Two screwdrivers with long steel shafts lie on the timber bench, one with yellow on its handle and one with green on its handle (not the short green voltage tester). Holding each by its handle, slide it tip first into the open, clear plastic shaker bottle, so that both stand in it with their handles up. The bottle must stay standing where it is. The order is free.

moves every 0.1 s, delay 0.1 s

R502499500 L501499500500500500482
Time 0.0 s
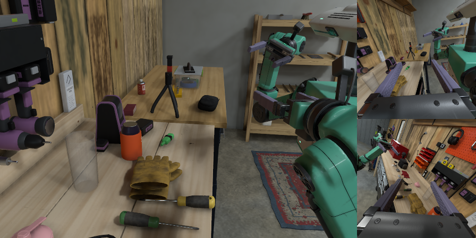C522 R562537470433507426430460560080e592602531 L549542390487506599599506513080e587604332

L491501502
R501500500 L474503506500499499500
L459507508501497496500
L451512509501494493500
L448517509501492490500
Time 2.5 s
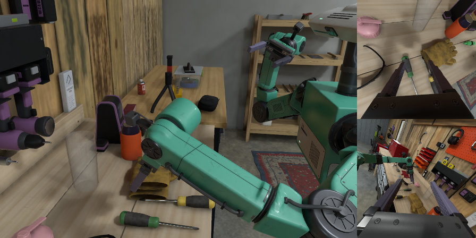C522 R562537470433507426430460560080e592601531 L477599401463582543537470588062e556579339

L495517497485491493500
L497515497485491494500
L498514497486491496500
R502499500 L498511497488492497500
L499509497490493497500
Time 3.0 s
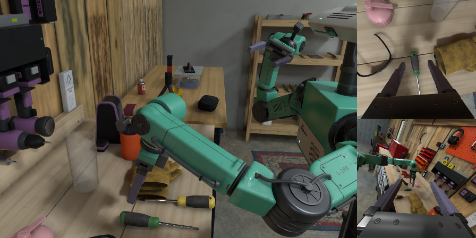C522 R562537470433507426430460560080e592601531 L474608399468594513519493598062e548575349

L500505497493495498500
hold
hold
hold
hold
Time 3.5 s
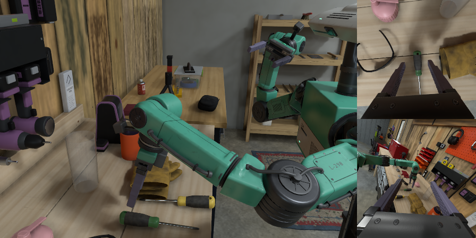C522 R562537470433507426430460560080e592601531 L473610398470595503513500599062e545574353

hold
L502499500
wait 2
L501501500
L498511501
L495521502
L493527502500501500500
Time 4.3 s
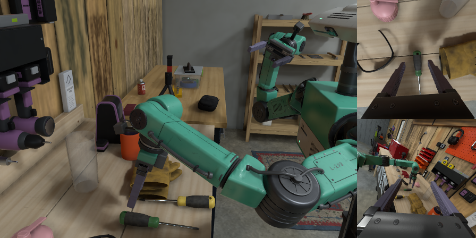C522 R562537470433507426430460560080e592601531 L473612399470595504513500599062e545575353

L493528501
L494526500
L495522501
L496517501
L498513500
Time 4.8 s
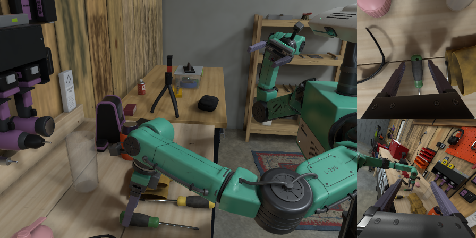C522 R562537470433507426430460560080e592601531 L469626400470595504514500599062e545580355

L499507499
hold
hold
L501499500501500500460
L501499500501500500460
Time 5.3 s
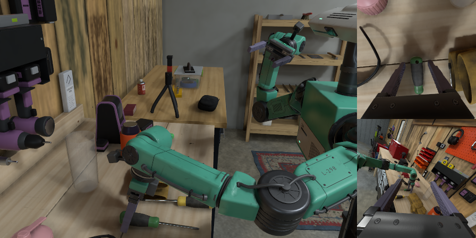C522 R562537470433507426430460560080e592601531 L468630400470595504514500599062e545581356

L501500500500500500460
L501500499500500500460
L501499499500500500485
hold
hold
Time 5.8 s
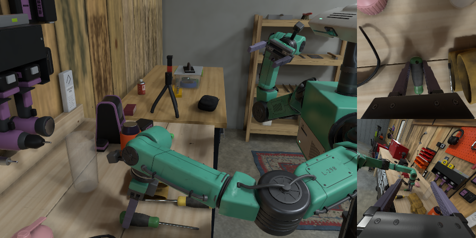C522 R562537470433507426430460560080e592601531 L468630400470595504514500599033e545581356

hold
L501486496
L500472492
L498459491
L495450492
L491446498500499501500
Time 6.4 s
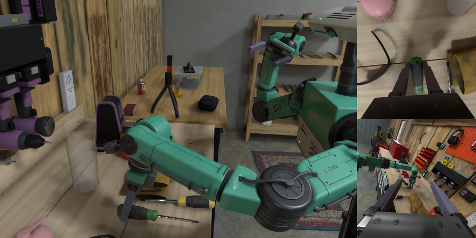C522 R562537470433507426430460560080e592601531 L467620397470595505514500599033e545577355

L488448504499498503500
L487458508499494509500
L487469510498491514500
L487476509498490517500
L487477510498491517500
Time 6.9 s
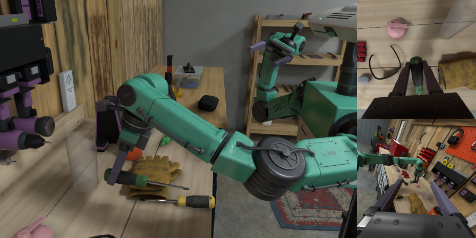C522 R562537470433507426430460560080e592601531 L460596399459591500506502600033e542566361

L487477512497493518500
L487478514497494518500
L486476516497495519500
L486474518497497519500
L486472519497499519500
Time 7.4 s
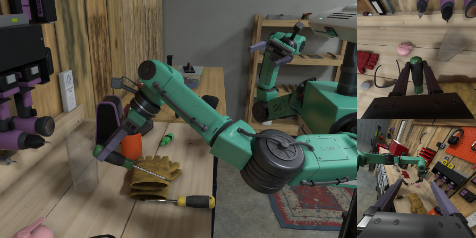C522 R562537470433507426430460560080e592601531 L452584406432572489491506599033e541564363

L486471519497501519500
L485469519497503519500
L485467520497505519500
L486465520498507518500
L486464520500509517500
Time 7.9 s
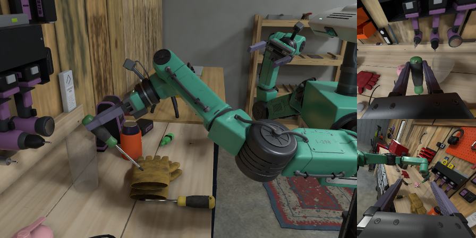C522 R562537470433507426430460560080e592601531 L444569417411544488491509599033e540561368

L486464518501510517500
L487464518501512516500
L487465518502513515500
L487466518503514514500
L486469519505515513500
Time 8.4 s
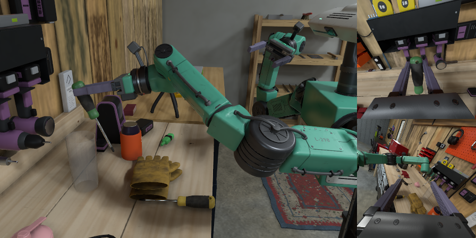C522 R562537470433507426430460560080e592601531 L435550428401515507508507599033e540560370

L485472520505515511500
L484479520505515510500
L485485519506514509500
L488492515505511507500
L492498513504508505500
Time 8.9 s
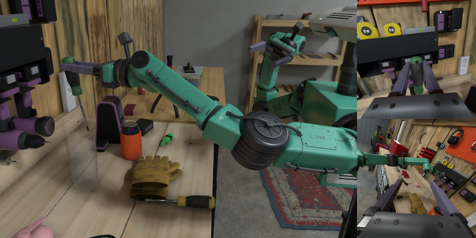C522 R562537470433507426430460560080e592601531 L427537439406495533533502594033e539560376

L494498507503505504500
L498497500
L501498497
hold
hold
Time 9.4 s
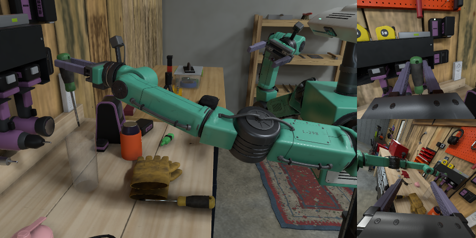C522 R562537471433507426430460560080e592601531 L423536443409488540540501591033e538561383

hold
hold
L503510499
L503520499500500499500
L502529498499500498500
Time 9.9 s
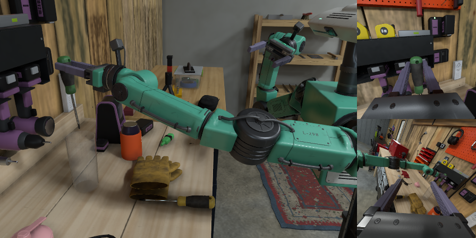C522 R562537471433507426430460560080e592601531 L423540443409488540541501591033e538562382

L502534499498500497500
L502536500498500496500
L501537499498500495500
L502537499497500495500
L503537499497500496500
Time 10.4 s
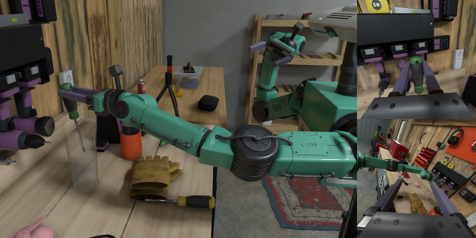C522 R562537470433507426430460560080e592601531 L422558443409496541541501591033e538569380

L505536498
L506534497500500499500
L505531496500500499500
L504527497
L503523499
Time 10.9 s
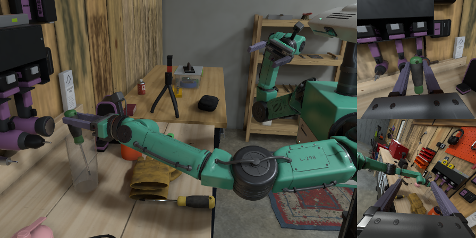C522 R562537470433507426430460560080e592601531 L423577442409500541541501591033e539580377

L503519500
L503515500
L503511499
L502505499
hold
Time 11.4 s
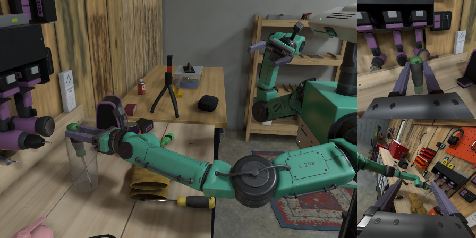C522 R562537470433507426430460560080e592601531 L423586442409500541541501591033e540585378

hold
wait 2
L503498499
hold
L503498499
hold
